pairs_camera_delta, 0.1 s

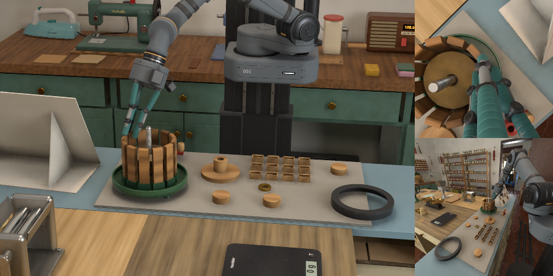R -214 -17 1904, -32 95 -2, -95 -31 7, 18. Camera 894, 1 -92 -40

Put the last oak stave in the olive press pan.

position x=+0 y=-1 z=-1 rotation rx=-0.2 ry=+0.0 rz=+0.1 grip=+8
